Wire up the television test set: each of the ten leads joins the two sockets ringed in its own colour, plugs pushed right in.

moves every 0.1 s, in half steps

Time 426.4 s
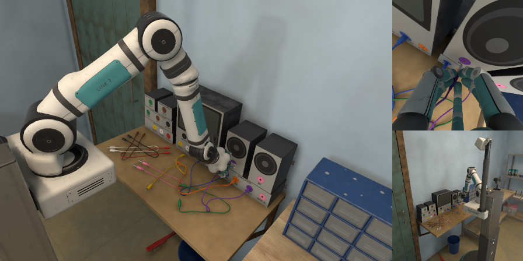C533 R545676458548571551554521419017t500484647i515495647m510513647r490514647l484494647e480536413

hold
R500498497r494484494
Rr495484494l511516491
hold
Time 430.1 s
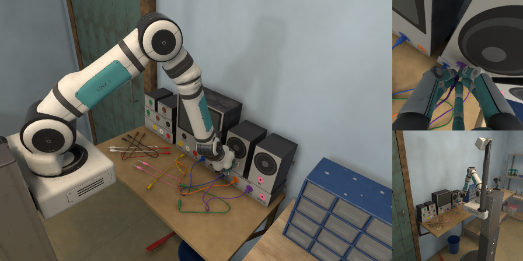C533 R548676460543575551557521420016t500484647i515495647m510513647r494515646l486495646e480537413

R489498488r502476487
R490496490r501477488
hold
Rr492510508l501494501
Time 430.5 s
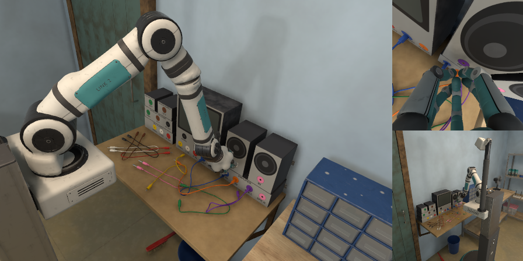C533 R546676459544574551557521421010t500483647i515495647m510513647r500495635l488510642e480536412

Rr490516511l497489504
Rr491517512l497488504
Rr493513508
Rl501497500
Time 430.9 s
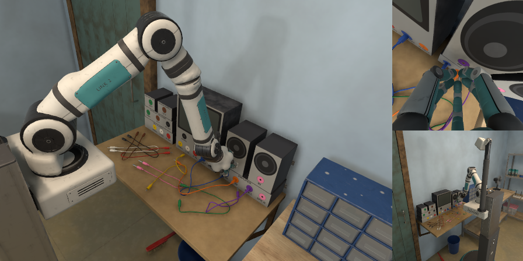C533 R546676459544574551557521421015t500484647i515495647m510513647r492511646l484497647e480536412

Rl501497500
hold
R494498494t500498500i502499500m501502500r498502500l498498500
R490498490l498499500
R485502476497508500500
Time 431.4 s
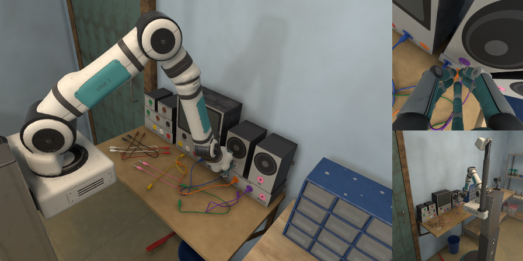C533 R545676458544574551557521421019t500482647i516495647m511514647r490514646l483495647e480536412

R481508457496518501500m500501500
R490516446496530504500i501500500
R510524444496540507500
R522534448494544508500
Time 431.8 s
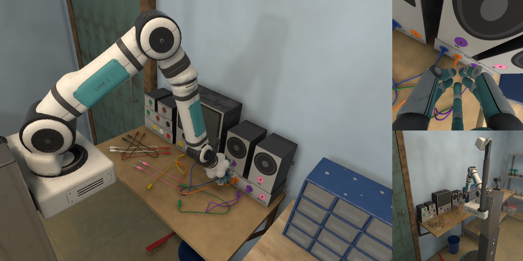C533 R545680447551577538538520410021t500482647i517494647m511515647r489515646l483494647e480536411

R528540457494544508500
R523544469496538507500
R516544479497528506500
R507534487497516503500
